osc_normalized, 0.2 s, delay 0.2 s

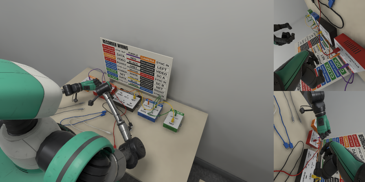R 489 91 181, 43 -18 -89, 39 92 0, 15, tips 17 26 106, 17 69 108, 6 44 74, -10 40 66, -21 39 59. L 580 272 153, 97 16 -17, -16 99 1, 9, tips 18 -30 106, 18 -65 108, 6 -43 74, -10 -40 66, -21 -39 60. Base. Camera -37 -414 917, 61 36 -70, 49 -87 -1

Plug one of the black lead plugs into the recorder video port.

[0.001, -0.079, -0.002, 0.000, 0.000, 0.000, 0.68, 0.000, 0.000, 0.000, 0.000, 0.000, 0.000, 0.000, 0.000, 0.000, 0.000, 0.000, 0.000, 0.000, 0.000, 0.000, -0.011, -0.052, -0.005, -0.017, 0.080, 0.035, 0.79, -0.003, 0.016, 0.000, -0.002, -0.013, 0.001, 0.000, 0.000, 0.000, 0.000, 0.000, 0.000, 0.000, 0.000, 0.000, 0.000, -0.003, 0.000]
